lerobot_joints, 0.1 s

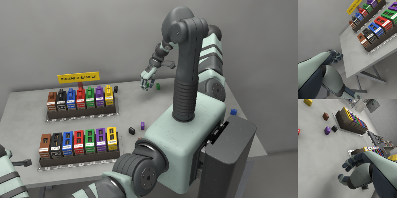R joints 134 60 17 87 27 -49 -125, 460 -378 942, -1 0 -100, 28 96 -1, 17, tips 13 27 103, 19 57 104, 5 57 104, -8 34 54. L joints 156 80 42 106 66 -17 -89, 454 379 1074, 0 0 -100, -87 50 -1, 81, tips 13 27 93, 18 -105 93, 4 -106 95, -11 -106 91. Torso joints 755. Base. Camera -253 590 1873, 45 -62 -64, -81 -59 0
{"right_j1.pos": 134.3, "right_j2.pos": 60.0, "right_j3.pos": 17.1, "right_j4.pos": 87.3, "right_j5.pos": 26.6, "right_j6.pos": -48.7, "right_j7.pos": -124.6, "right_grip.pos": 21, "right_thumb_x.pos": 13.2, "right_thumb_y.pos": 27.3, "right_thumb_z.pos": 102.7, "right_index_x.pos": 19.2, "right_index_y.pos": 56.5, "right_index_z.pos": 104.4, "right_middle_x.pos": 5.2, "right_middle_y.pos": 56.7, "right_middle_z.pos": 104.0, "right_ring_x.pos": -8.2, "right_ring_y.pos": 33.8, "right_ring_z.pos": 54.3, "left_j1.pos": 156.0, "left_j2.pos": 79.8, "left_j3.pos": 42.2, "left_j4.pos": 105.9, "left_j5.pos": 65.9, "left_j6.pos": -17.1, "left_j7.pos": -89.4, "left_grip.pos": 100, "left_thumb_x.pos": 13.2, "left_thumb_y.pos": 27.3, "left_thumb_z.pos": 92.7, "left_index_x.pos": 17.7, "left_index_y.pos": -105.5, "left_index_z.pos": 93.1, "left_middle_x.pos": 3.7, "left_middle_y.pos": -106.0, "left_middle_z.pos": 94.9, "left_ring_x.pos": -10.9, "left_ring_y.pos": -106.3, "left_ring_z.pos": 91.3, "t1.pos": 754.7, "forward.pos": 0.0, "left.pos": 0.0, "turn_left.pos": 0.0}

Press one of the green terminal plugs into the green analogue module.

{"right_j1.pos": 131.3, "right_j2.pos": 62.8, "right_j3.pos": 16.9, "right_j4.pos": 77.0, "right_j5.pos": 25.7, "right_j6.pos": -50.5, "right_j7.pos": -122.1, "right_grip.pos": 36, "right_thumb_x.pos": 13.0, "right_thumb_y.pos": 18.4, "right_thumb_z.pos": 104.6, "right_index_x.pos": 20.2, "right_index_y.pos": 60.5, "right_index_z.pos": 105.4, "right_middle_x.pos": 5.2, "right_middle_y.pos": 59.5, "right_middle_z.pos": 105.0, "right_ring_x.pos": -8.2, "right_ring_y.pos": 33.8, "right_ring_z.pos": 55.3, "left_j1.pos": 155.9, "left_j2.pos": 79.7, "left_j3.pos": 42.2, "left_j4.pos": 105.9, "left_j5.pos": 65.9, "left_j6.pos": -17.0, "left_j7.pos": -89.4, "left_grip.pos": 100, "left_thumb_x.pos": 13.0, "left_thumb_y.pos": 27.3, "left_thumb_z.pos": 92.1, "left_index_x.pos": 17.7, "left_index_y.pos": -106.0, "left_index_z.pos": 93.1, "left_middle_x.pos": 3.7, "left_middle_y.pos": -106.1, "left_middle_z.pos": 94.8, "left_ring_x.pos": -10.8, "left_ring_y.pos": -106.4, "left_ring_z.pos": 91.2, "t1.pos": 754.7, "forward.pos": -0.1, "left.pos": 0.0, "turn_left.pos": 0.0}
